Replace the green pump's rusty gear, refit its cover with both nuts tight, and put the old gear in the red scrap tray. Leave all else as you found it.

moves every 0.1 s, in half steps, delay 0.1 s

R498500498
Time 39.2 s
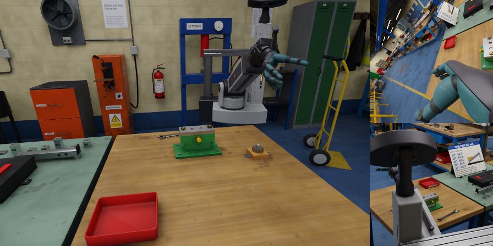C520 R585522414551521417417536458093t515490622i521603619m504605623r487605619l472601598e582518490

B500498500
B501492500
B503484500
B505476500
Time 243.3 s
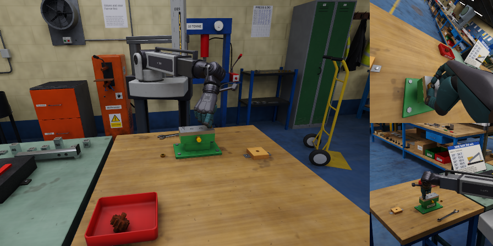C520 R524578433500600500452500412000t514534605i519560603m507532570r492529565l484531557e519526479

R494506499500528500500t507523481
R494506499500520500500
R494506499500514500500
R494506499500510500500
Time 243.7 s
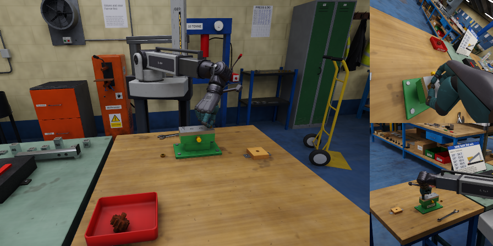C520 R524578433500600500439501421000t513535605i519560604m507532570r492529565l484531557e522526477

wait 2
Rt507519486i502484490
Rt503507496i501494497r500500499l500500501
Rt499500500i499500500r499500500l499500500
Rt499499500i499501500r499500500l501500500
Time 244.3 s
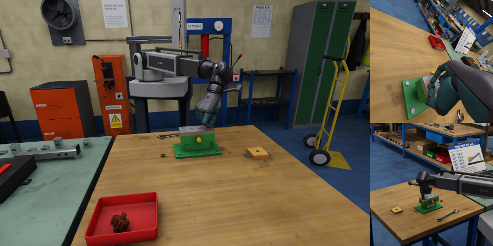C520 R524578433500600500437501423000t514534606i520560604m507532570r492529565l483531557e522527477

Ri499501501r500500499l501500500
Rt500498500i500501501r501500500l501500500
Rt500496501i500503501
Rt501492500i499507501m500501505r500500503l500500502
Rt502491500i498509501m500502509r499501506l499500508
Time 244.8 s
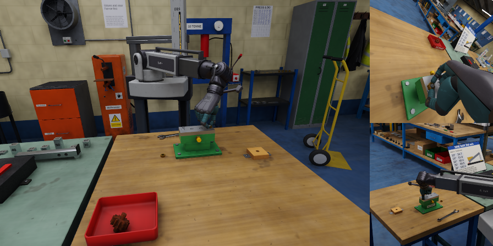C520 R523578433500600501436501423001t513532605i519563604m507532570r493529565l483531556e522527476

Rt504492500i498509501m500502509l499500507
Rt505496499i498507501m500503509l499501509
R497498497t504500500i499503502m500502509r499502508l500502509
R497492497t501503499i500499501r499502506l500501507
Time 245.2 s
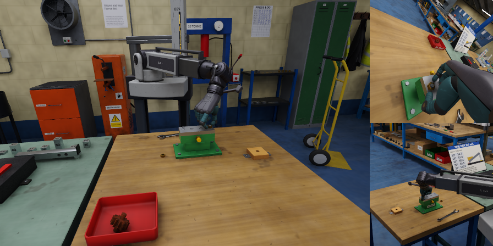C520 R523578433500600500436500423014t518523604i518570604m507535582r492530572l482531565e522527477

R497482497t500509497i501491497m500499500r500500501l501501501
R496476499t500515495i503485493m500498496r500499496l502499496
R494480499500498500500t501514495i503486493
R489486495500496500500t500495502i499506503m499501503r500501503l500501502
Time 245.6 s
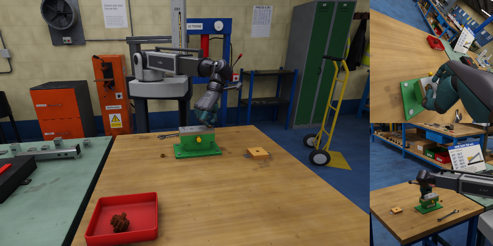C520 R523574433500600500436500423000t518535601i520559600m507534583r492530575l482531567e521523477

R468486489500488500500t499490504m499502504r500501503
R443486481500478500500m500502504r500501503
R421488476500466500500i499504502l500501502
R412494474500456500500
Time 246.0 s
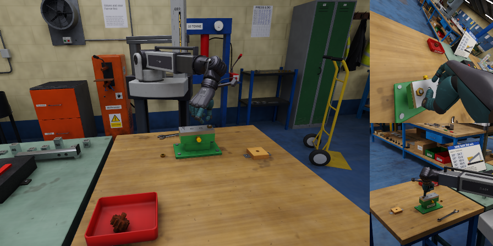C520 R515572431500600501446501416009t517528604i518567605m506536587r492531578l482532569e509521477

R410502474500450500500
R414508474500448500500l500500501
R417516475500448500500
R421524476498448498500
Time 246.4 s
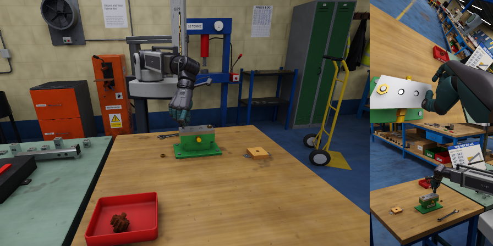C520 R496572425500600501481501402010t517527604i518568605m507536587r492532578l482533570e485522475

R421538476498448498500
R429550480500452500500
R446562484500458502500
R465566490500466500500
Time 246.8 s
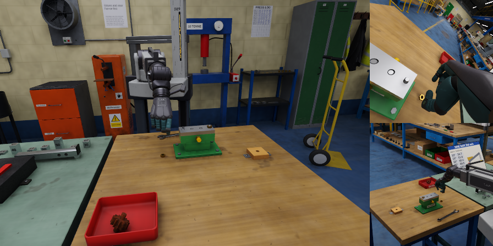C520 R481581421500600500518500402010t517527604i518568605m507536587r492532578l482532570e465531471

R482552496500478500500
R492534498500488500500
R498520500500494500500
R498512500
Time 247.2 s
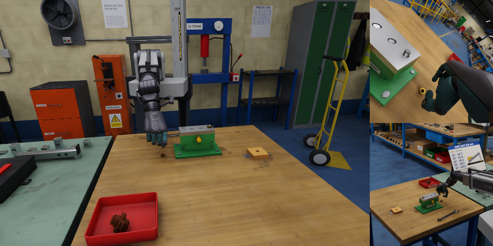C520 R478591420500600500532500405010t517527604i518568605m507536587r492532578l482532570e461538469

R498506500
R498504500
hold
hold
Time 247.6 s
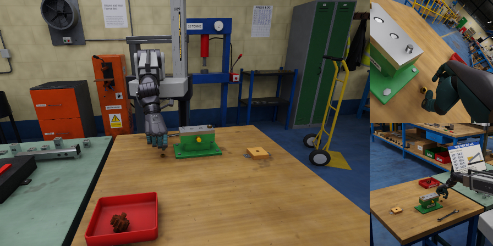C520 R478593420500600500532500405010t517527604i518568605m507536587r492532578l482532570e461538469

hold
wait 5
R497510497
R496520499498498500500
R498534500
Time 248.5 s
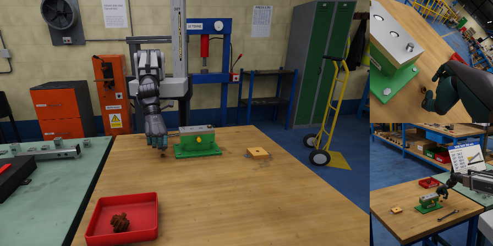C520 R477595420500600500533500405010t517527604i518568605m507536587r492532578l482532570e461540469

R498542500498498500500
R498534498
R498522500
R498512500
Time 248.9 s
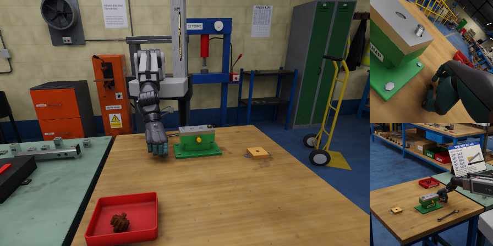C520 R477602420500600499533499406010t517527604i518568605m507536587r492532578l482532570e461546469

R498508500
R498508500
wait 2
Rt500503500i500498501
Rt500505500i500496500
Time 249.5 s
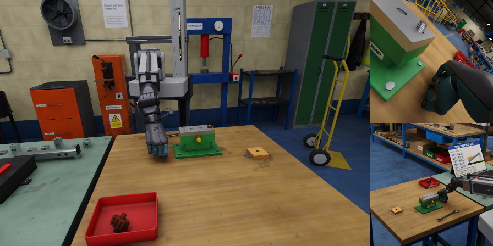C520 R478602419501600498533498406010t517527604i518568604m507536587r492532578l482532570e461547469

hold
Ri500496500
Rt500502500i500496500
hold
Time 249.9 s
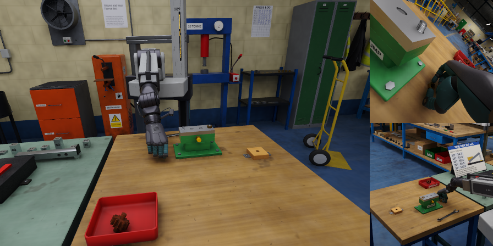C520 R478602419500600498533498406003t517532603i518563604m507536587r492532578l482532570e461547469

Rt500500501i500501501
Rt500500499i500499500m500500499r500499499l501500499
Rt500502499i500498500m500498496r500499496l501499496
Rl502499496
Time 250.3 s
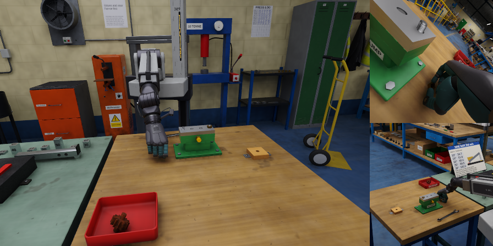C520 R478602419500600498533498406002t517532603i518562603m507536586r492531578l482532570e461547469

Rt501503499i501496499m500498496r500499496l502499496
R498502502m500498496r500499496l501499496
R498498502m500498496r500499496l501499496
R498494500m500499496r500499496l501499496
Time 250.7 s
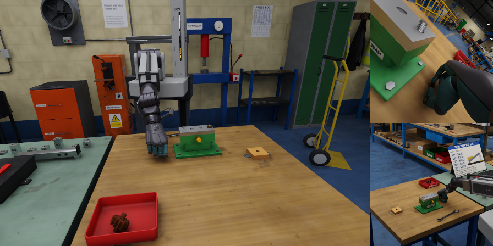C520 R477602420500600499533499406000t518534603i519562603m507533581r492530573l483531564e461547469

R498482498500490500500m500499496r500499496l501500497
R500466498500478500500
R502452500500458500500t499502499m500500496r500499496l500501499
R504444501502434498500
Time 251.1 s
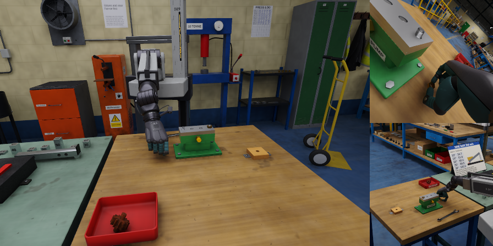C520 R478597420500600499544499410000t518534604i519562604m507532577r492529569l484531560e458541467

R508442502502418498500
R514446501502412498500m500500498r500501498
R518454504502410498500
R519458506502412498500
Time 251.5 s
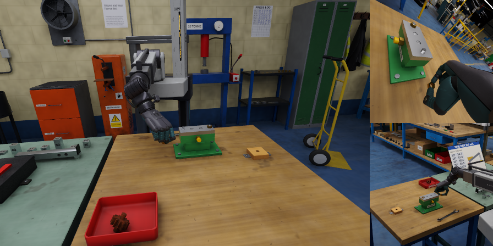C520 R480585420500600499587500451000t517534604i519562604m507533574r492529567l483531559e452532454

R523460509502412498500r499500497l501500500
R526464510502412498500
R530466513502412500500
R535470516502412500500
